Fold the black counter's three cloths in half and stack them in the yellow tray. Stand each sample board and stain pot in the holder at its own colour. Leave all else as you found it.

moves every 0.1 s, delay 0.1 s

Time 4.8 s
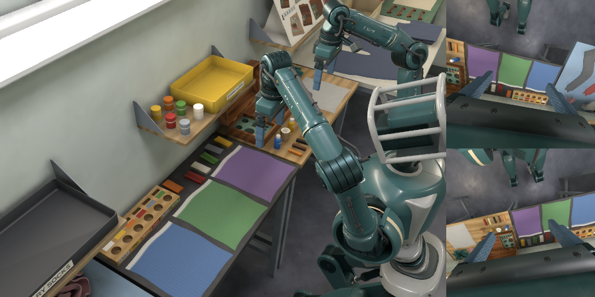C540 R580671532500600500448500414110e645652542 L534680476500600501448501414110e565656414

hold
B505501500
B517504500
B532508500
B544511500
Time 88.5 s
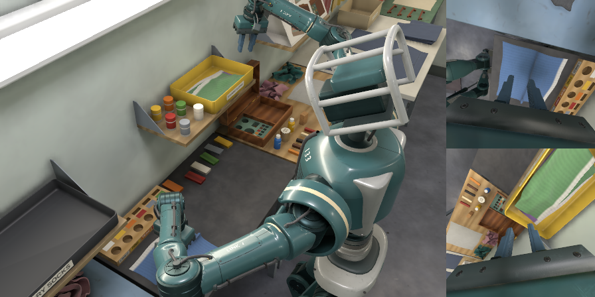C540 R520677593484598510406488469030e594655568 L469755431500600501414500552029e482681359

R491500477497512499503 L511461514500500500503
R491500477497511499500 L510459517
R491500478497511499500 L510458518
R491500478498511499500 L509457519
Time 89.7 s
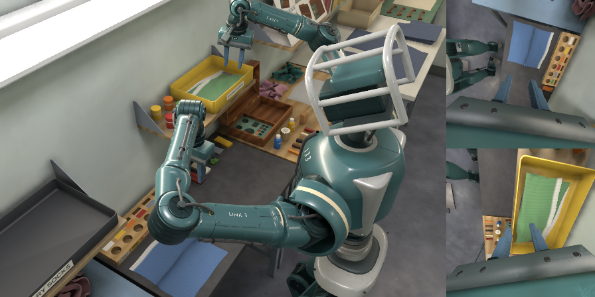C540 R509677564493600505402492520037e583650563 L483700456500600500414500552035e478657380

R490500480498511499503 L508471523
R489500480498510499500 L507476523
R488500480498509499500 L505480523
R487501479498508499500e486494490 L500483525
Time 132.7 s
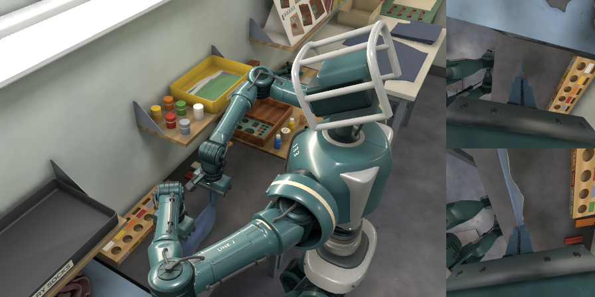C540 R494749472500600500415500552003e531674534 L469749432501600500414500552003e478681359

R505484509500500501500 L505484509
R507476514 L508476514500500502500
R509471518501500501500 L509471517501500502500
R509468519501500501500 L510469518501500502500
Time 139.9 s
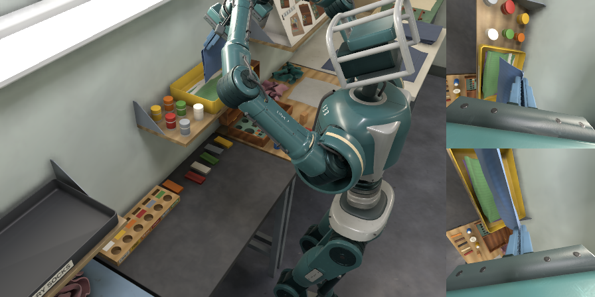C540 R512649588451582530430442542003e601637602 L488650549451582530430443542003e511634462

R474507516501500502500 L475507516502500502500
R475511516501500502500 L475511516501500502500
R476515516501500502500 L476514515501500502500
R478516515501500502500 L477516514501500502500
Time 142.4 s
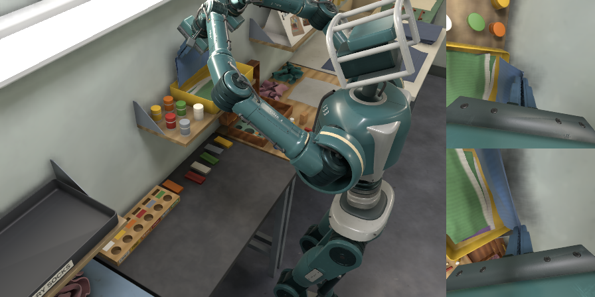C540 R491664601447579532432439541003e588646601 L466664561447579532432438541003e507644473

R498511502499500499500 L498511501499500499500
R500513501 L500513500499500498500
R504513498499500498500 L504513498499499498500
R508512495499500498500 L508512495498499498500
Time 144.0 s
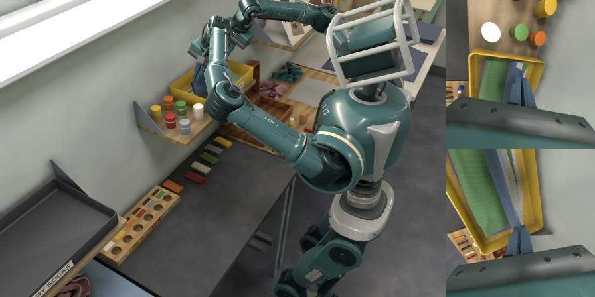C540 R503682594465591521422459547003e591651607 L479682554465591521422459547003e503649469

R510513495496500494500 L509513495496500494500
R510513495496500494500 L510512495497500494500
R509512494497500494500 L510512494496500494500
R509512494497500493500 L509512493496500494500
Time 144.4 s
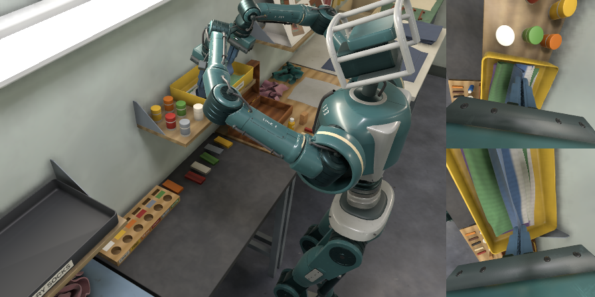C540 R507688591473595515419469549003e591653608 L484688552474595516418469549003e501651469

R510512494496500493500 L509512494496500494500
R510512494496500494500 L510512494496500494500
R510512494496500495500 L510512494497500494500e499502499
R509511494497500495500 L509511494497500495500
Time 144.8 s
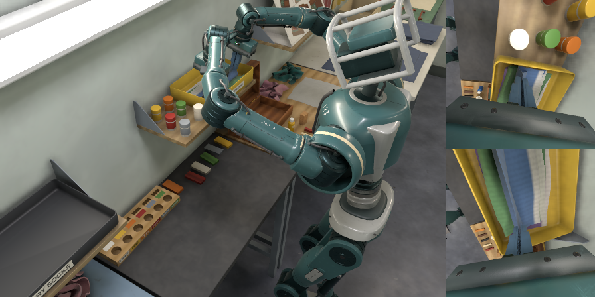C540 R512693589482598511416479550003e591655608 L488693549482598510416480550003e500654469

R508509495497500495500 L507508495497500496500
R505506497498500496500 L505506497498500497500
R503503499 L503503498499500498500
L501501499
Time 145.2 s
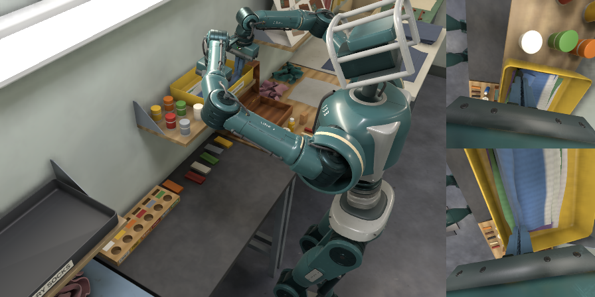C540 R515697587489599507415487551003e590657609 L491697547489599507415487551003e500655469

hold
hold
hold
R500500500500500500515 L500500500500500500515
hold
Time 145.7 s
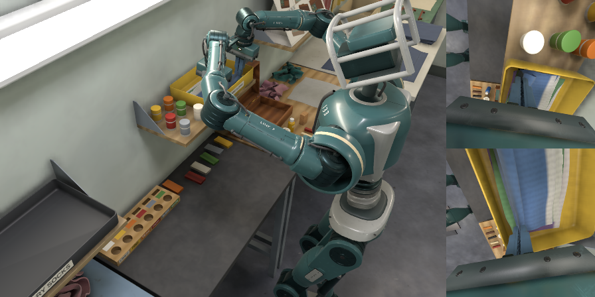C540 R515697586489599507415487551003e590657609 L491697547490599506415488551003e500655469

hold
hold
hold
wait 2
R500494499 L500494499
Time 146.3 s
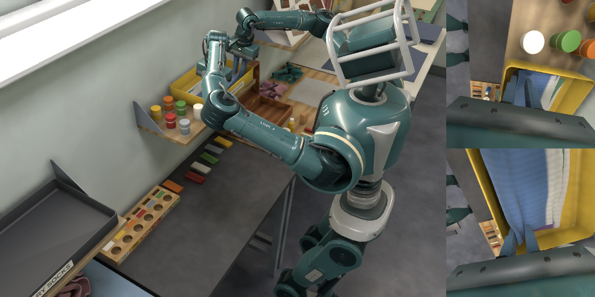C540 R515697586489599507415487551018e590657609 L491697547490599506415488551018e500655469

R501488499 L501487499
R502481498499500500500 L502481499
R503477498 L503477499
R503475498 L503475499
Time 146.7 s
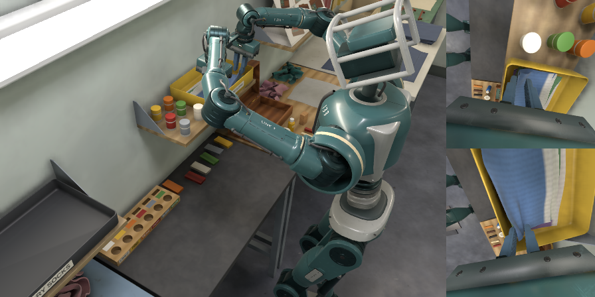C540 R516692586489599506415488551018e590655608 L492692546490599506415488551018e501653469

R503476498 L503476498
R502480499 L503481498
R502487499 L502487499
R501494500 L500494500
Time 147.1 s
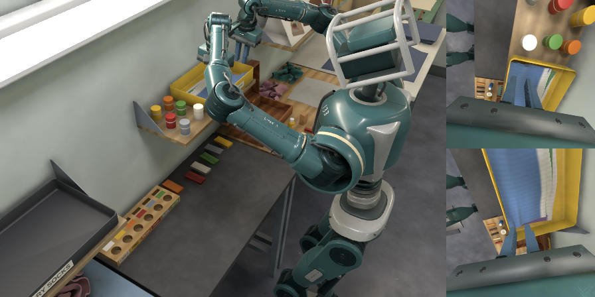C540 R517682585489599506415488551018e590651606 L493682546490599506415488551018e503649470

R500498500
L500500500
hold
R502500500500500500504 L501500499500501500503
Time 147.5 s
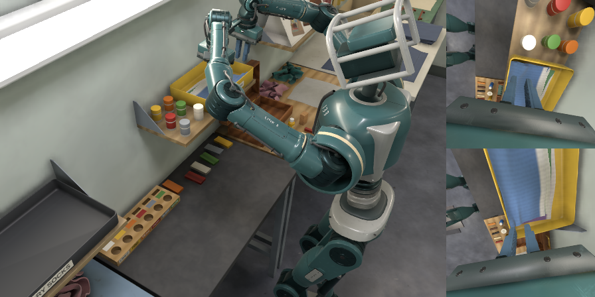C540 R517681585489599506415488551018e590650605 L493681545490599506415488551018e503649470

R510500499 L506500495500503502500
R521499498500501499510 L511500490501505503503e498495485
R533497498 L517500484501508505500
R541497498499500499507e532498514 L521501481501510506504
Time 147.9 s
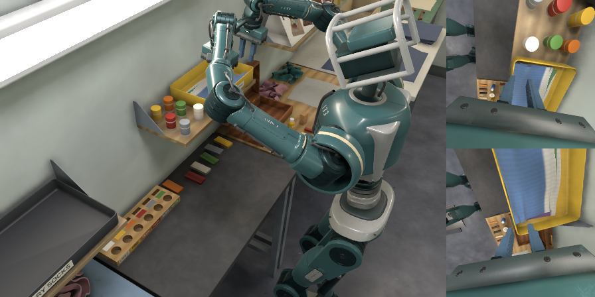C540 R523680585490599506415488552029e594650607 L497681543487599508418485556024e503648467

R544498500499500498500e537493511 L521502481501511506500
R543498501499500498506e537494509 L518501482501511506504
R540499502499500498500e533500509 L516502484500512505500
R538500504499500498504 L514504485500512505503
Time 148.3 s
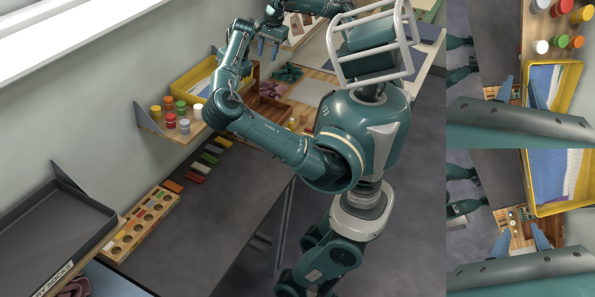C540 R542679585492600505415490552042e609649613 L505681534479597512431476568032e502646457

R537501505499500497500 L512506486499512506500
R536501506499500497504 L511508487498513506504
R536501507498500497500 L511511488498513506500
R535501508498500498504 L511514488498513506503
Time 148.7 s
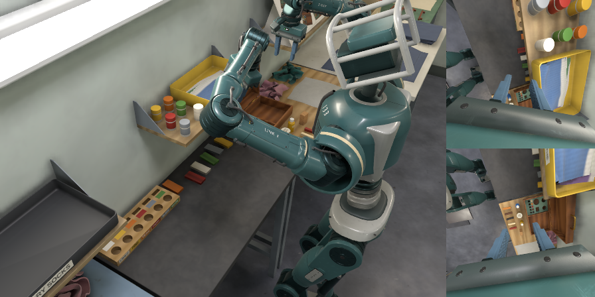C540 R558680588495600504415494552050e622652617 L511684528473595515448472580039e501647451

R534502508499500498500 L509516489498513506500
R533503509499500497504 L508518490498513506503
R531503510498500497500 L506520491498513506500e498505492
R529503511 L505521492498512506500
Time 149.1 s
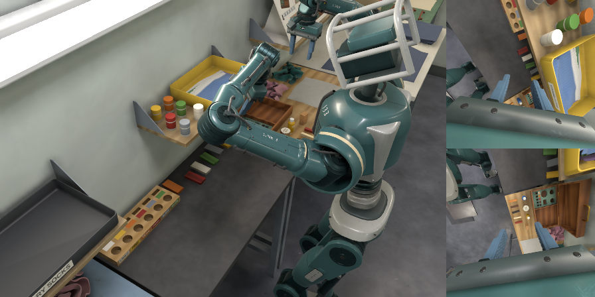C540 R573681592498600502415497552058e634658619 L515692524467592519467470590045e499650447

R523503510499500498500e522508499 L504517495499510505500
R516502507e517501497 L502512497499507503500
R507501504 L500507498
L500502499500501500503
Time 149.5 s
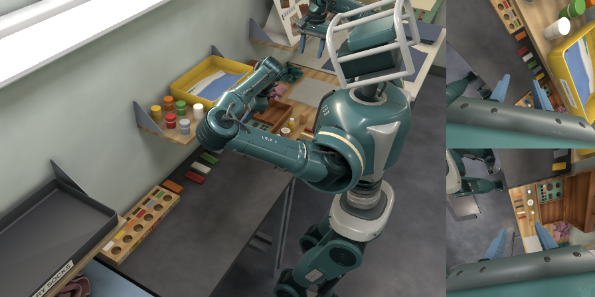C540 R582682595500600500414500552058e644661619 L516698522464591522481470594045e498652445

L500500500
R500500500
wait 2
R500501500 L500501500
R500506500e500505500 L500506500e500505500
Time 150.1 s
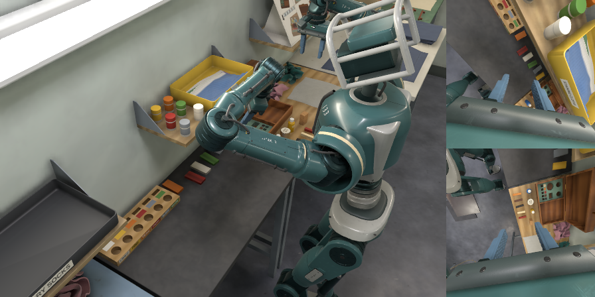C540 R582682596500600500415500552058e645661619 L516699522464591522482470594048e498652444

R500512500e500512500 L500512500e500512500
R500517500e500517500 L500517500e500518500
R500522500e500520500 L500522500e500520500
R500525500e501522500 L500525500e499522501
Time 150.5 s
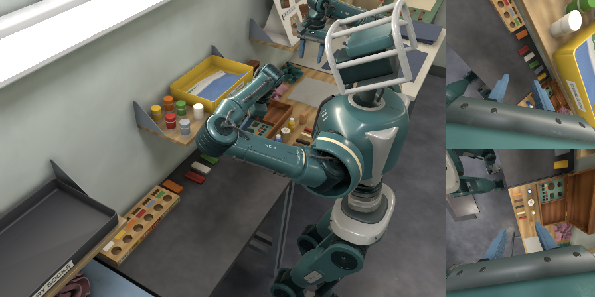C540 R582688596500600500415500552058e645666619 L516705522464591522482470594048e498657444

R500523500e501521500 L500523500e499521501
R500518500e500519500 L500518500e500519500
R500518500e499519500 L500518500e501519500
R500520500e499520500 L500520500e501520500
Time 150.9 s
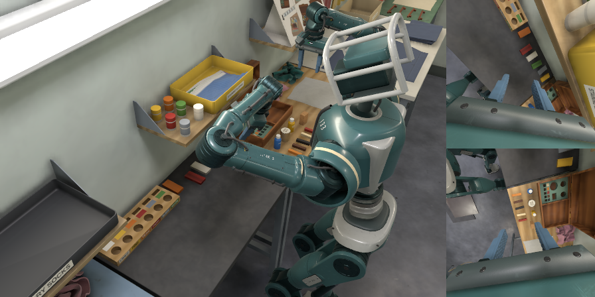C540 R582698596500600500415500552058e645675619 L516714522464591522482470594048e498666445

R500521500e500521500 L500521500e500521500
R500520500e500520500 L500520500e500521500
R500520500e500520500 L500520500e500520500
R500520500e500520500 L500521500e500520500
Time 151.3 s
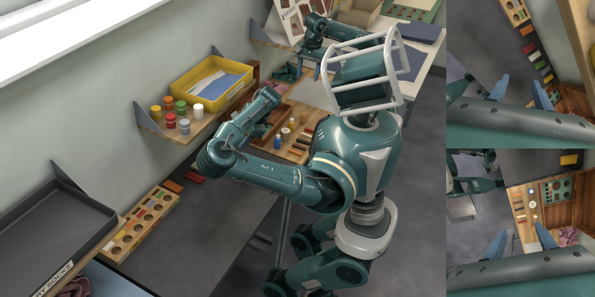C540 R582707596500600500415500552058e645684619 L516723522464591522482470594048e498675445

R500520500e500520500 L500520500e500520500
R500520500e500520500 L500520500e500520500
R500520500e500520500 L500520500e500520500
R500520500e500520500 L500520500e500520500
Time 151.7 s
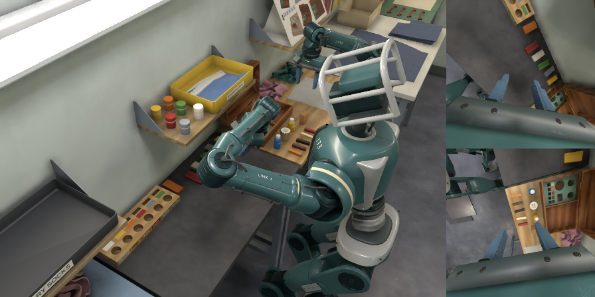C540 R582715596500600500415500552058e645693619 L516732522464591522482470594048e498684445

R500519500e499520500 L500519500e500520500
R500516500e499518500 L500516500e501518500
R500512500e498515499 L500512500e502516499
R500507500 L500506500
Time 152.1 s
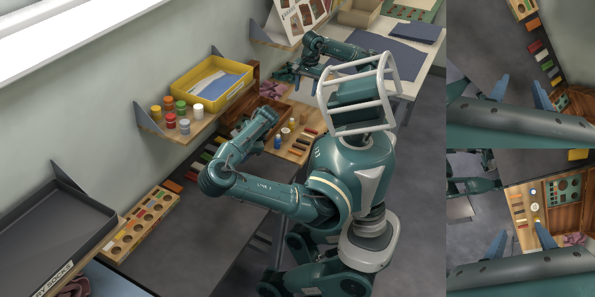C540 R582723596500600500415500552058e645702619 L516740522464591522482470594048e498692444

hold
hold
hold
hold
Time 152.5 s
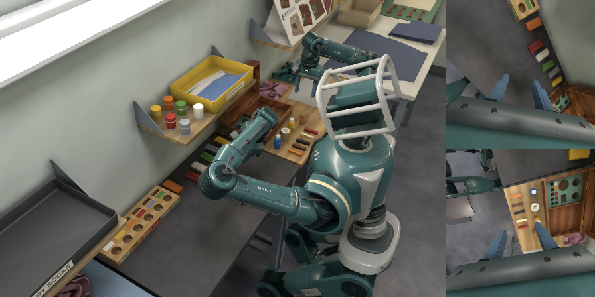C540 R582724596500600500415500552058e645704619 L516741522464591522482470594048e498694444

L500502500
L499504500499503502500
L498507500498506504500
L496511501498509507500
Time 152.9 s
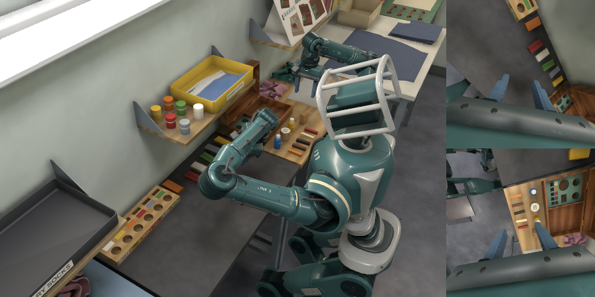C540 R582724596500600500415500552058e645704619 L516742522463590522485471594048e498695444

L493515502498511508500
L491517504497511509500
L489518505497511509500
L488519506497512509500
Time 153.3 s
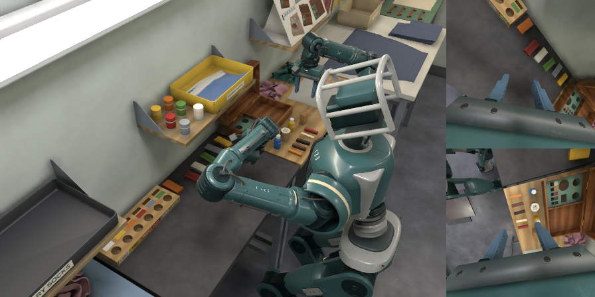C540 R582724596500600500415500552058e645704619 L512749523455586525504474596048e497697445

L486520507497512509500
L485521508497512509500
L485522508497512508500
L484523509497511508500
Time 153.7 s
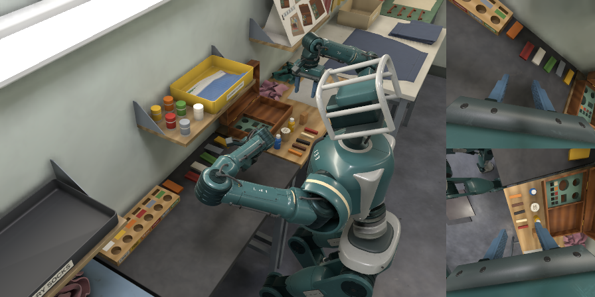C540 R582724596500600500415500552058e645704619 L506758526449581530524481595048e495702446

L482524510497510509500
L478525512497509509500
L474526514496508508500
L471528516496508508500e497512508
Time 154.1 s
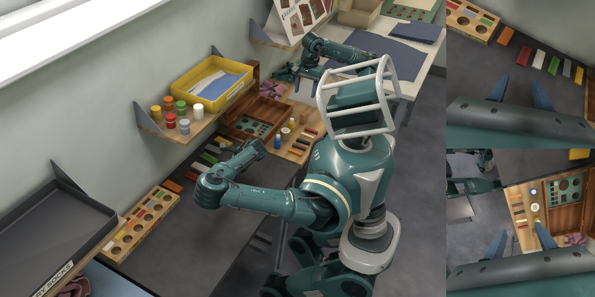C540 R582724596500600500415500552058e645704619 L497769531444576533540490591048e493708448

L470529517497508508500e498512510
L475524515498507507500
L482516510498505505500
L491508505
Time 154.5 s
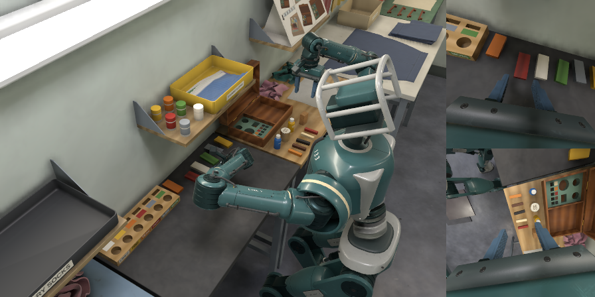C540 R582724596500600500415500552058e645704619 L485780537440571536550500586048e492713452

L497502502
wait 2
L500500500
L499502501
L497503502
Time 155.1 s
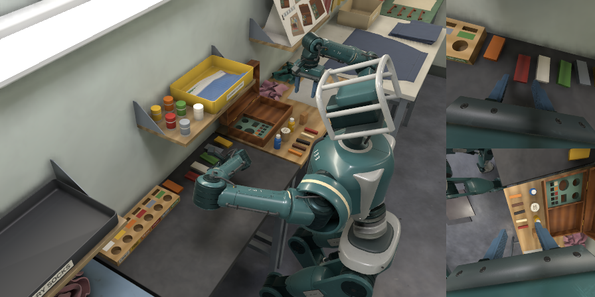C540 R582724596500600500415500552058e645704619 L484781538439571536551500586048e492714453

L497504502
L497504502
L497505502
L497505503
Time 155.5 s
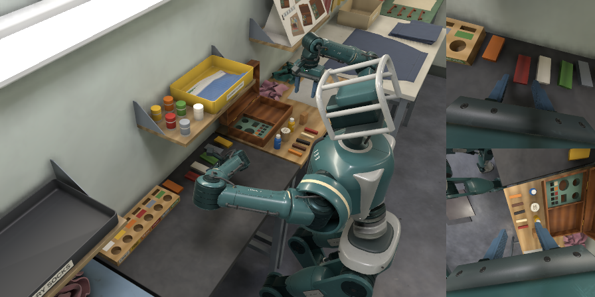C540 R582724596500600500415500552058e645704619 L482782539439571536551500586048e492715453

L497504503
L496503502501500500500
L496504502
L496504502
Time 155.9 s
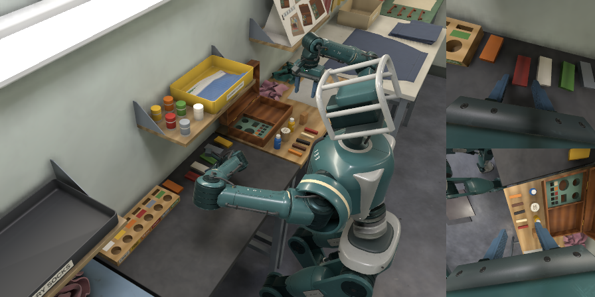C540 R582724596500600500415500552058e645704619 L481784540439571536551500586048e492717454

L497504502
L497504502
L497504502
L497504502
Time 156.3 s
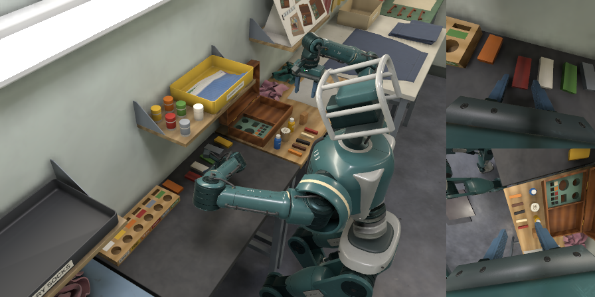C540 R582724596500600500415500552058e645704619 L479786541439571537551500586048e492718455

L497504502
L496504503
L496504503
L497504502
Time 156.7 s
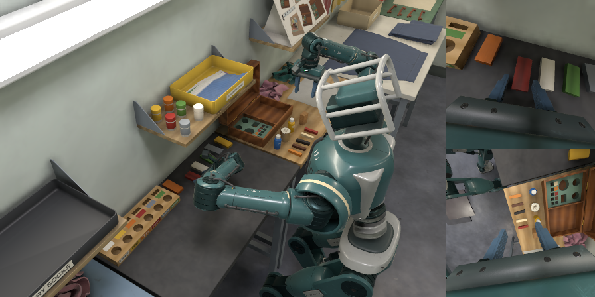C540 R582724596500600500415500552058e645704619 L478788542439571537551500586048e492719455

L498503501
hold
hold
L500500500
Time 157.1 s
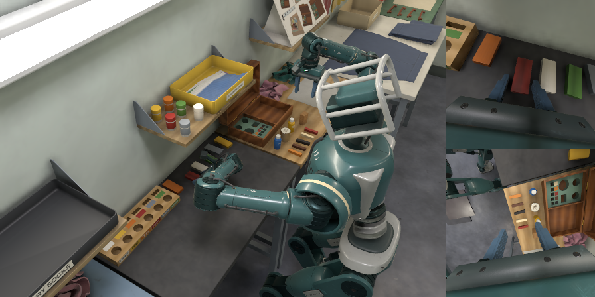C540 R582724596500600500415500552058e645704619 L477789543439571537551500586048e492720456

hold
L500500500500500500476
hold
hold
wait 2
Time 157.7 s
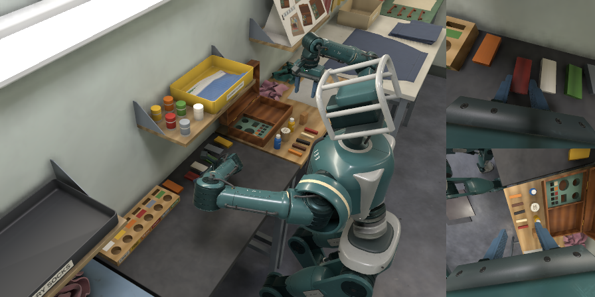C540 R582724596500600500415500552058e645704619 L477789543439571537551500586035e492720456

hold
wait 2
L501489499
L502477498
L500471496503496498500
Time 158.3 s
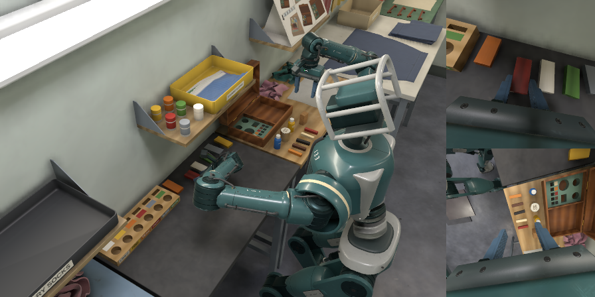C540 R582724596500600500415500552058e645704619 L477786542439570537551500586035e492719456

L496473494507491495500
L490476489510488494500
L487480484511488493500
L487484482511488493500
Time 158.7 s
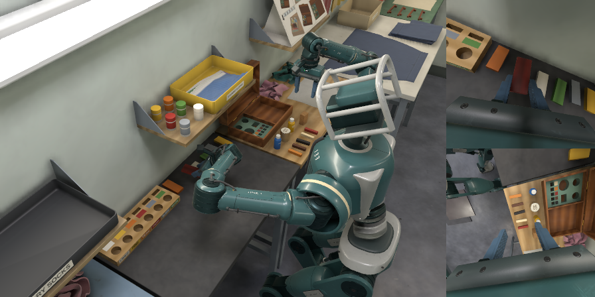C540 R582724596500600500415500552058e645704619 L475775538439571537539486591035e492715449

L489488484510487493500
L491491486510487493500e502500485
L492493488511487494500e502499486
L493494488511487494500e501504485
